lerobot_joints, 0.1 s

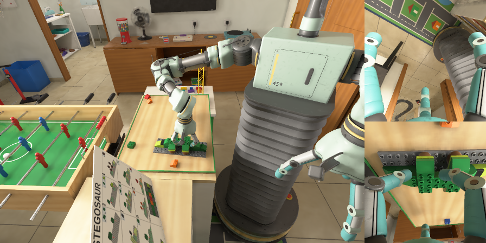R joints 61 63 -75 124 -143 122 -65, 330 -329 83, -16 -11 -98, -11 -99 13, 105, tips 0 -34 147, 30 17 146, -98 57 126. L joints 111 26 -98 81 -110 117 -74, 530 138 340, 0 0 -100, 0 -100 0, 142, tips 0 82 147, 71 -41 147, -71 -41 147. Torso joints 370. Base. Camera 862 31 708, -64 -45 -62, -54 84 -5
{"right_j1.pos": 61.4, "right_j2.pos": 62.5, "right_j3.pos": -75.3, "right_j4.pos": 123.7, "right_j5.pos": -143.5, "right_j6.pos": 122.2, "right_j7.pos": -65.0, "right_grip.pos": 74, "right_thumb_x.pos": 0.0, "right_thumb_y.pos": -33.7, "right_thumb_z.pos": 146.9, "right_index_x.pos": 29.6, "right_index_y.pos": 17.0, "right_index_z.pos": 146.4, "right_middle_x.pos": -97.7, "right_middle_y.pos": 56.6, "right_middle_z.pos": 126.4, "left_j1.pos": 111.5, "left_j2.pos": 25.6, "left_j3.pos": -97.7, "left_j4.pos": 80.9, "left_j5.pos": -110.1, "left_j6.pos": 116.9, "left_j7.pos": -74.3, "left_grip.pos": 100, "left_thumb_x.pos": 0.0, "left_thumb_y.pos": 82.0, "left_thumb_z.pos": 146.6, "left_index_x.pos": 71.1, "left_index_y.pos": -41.0, "left_index_z.pos": 146.5, "left_middle_x.pos": -71.1, "left_middle_y.pos": -41.0, "left_middle_z.pos": 146.5, "t1.pos": 370.4, "forward.pos": 0.0, "left.pos": 0.0, "turn_left.pos": 0.0}

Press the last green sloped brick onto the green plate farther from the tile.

{"right_j1.pos": 56.6, "right_j2.pos": 67.3, "right_j3.pos": -69.6, "right_j4.pos": 128.3, "right_j5.pos": -141.7, "right_j6.pos": 112.7, "right_j7.pos": -60.9, "right_grip.pos": 73, "right_thumb_x.pos": 0.0, "right_thumb_y.pos": -33.5, "right_thumb_z.pos": 146.9, "right_index_x.pos": 29.9, "right_index_y.pos": 17.0, "right_index_z.pos": 146.4, "right_middle_x.pos": -97.2, "right_middle_y.pos": 56.7, "right_middle_z.pos": 126.8, "left_j1.pos": 111.5, "left_j2.pos": 25.6, "left_j3.pos": -97.7, "left_j4.pos": 80.9, "left_j5.pos": -110.1, "left_j6.pos": 116.9, "left_j7.pos": -74.2, "left_grip.pos": 100, "left_thumb_x.pos": 0.0, "left_thumb_y.pos": 82.0, "left_thumb_z.pos": 146.6, "left_index_x.pos": 71.1, "left_index_y.pos": -41.0, "left_index_z.pos": 146.5, "left_middle_x.pos": -71.1, "left_middle_y.pos": -41.0, "left_middle_z.pos": 146.5, "t1.pos": 370.4, "forward.pos": -0.1, "left.pos": 0.1, "turn_left.pos": 0.0}
